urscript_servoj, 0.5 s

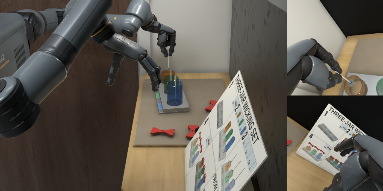R joints 77 63 -43 117 -109 97 -115, 480 -74 284, 0 0 -100, 100 0 0, 96, tips 17 -13 122, 29 106 123, 6 107 125, -18 107 121. L joints -3 78 2 120 39 -84 79, 518 489 149, 7 3 -100, -64 -77 -7, 0, tips 17 -39 123, 24 -53 125, 6 -44 71, -13 -40 64. Torso joints 630. Base. Camera 664 -1103 753, -14 89 -44, 99 13 -4
servoj([1.3509, 1.1075, -0.7516, 2.0479, -1.9075, 1.7012, -2.0111]) # right
rq_move(0) # right
set_thumb([0.017, -0.013, 0.122]) # right
set_index([0.029, 0.106, 0.123]) # right
set_middle([0.006, 0.107, 0.125]) # right
set_ring([-0.018, 0.107, 0.121]) # right
servoj([-0.0558, 1.3634, 0.0294, 2.0979, 0.6872, -1.4719, 1.3856]) # left
rq_move(255) # left
set_thumb([0.017, -0.039, 0.123]) # left
set_index([0.024, -0.053, 0.125]) # left
set_middle([0.006, -0.044, 0.071]) # left
set_ring([-0.013, -0.040, 0.064]) # left
set_torso([0.630])
set_base([0.000, 0.000, 0.0000])

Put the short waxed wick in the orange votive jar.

servoj([-0.0862, 1.3283, -0.0339, 2.0864, 0.5969, -1.4166, 1.4151]) # left
set_thumb([0.018, -0.041, 0.123]) # left
set_index([0.024, -0.050, 0.124]) # left
set_middle([0.006, -0.044, 0.072]) # left
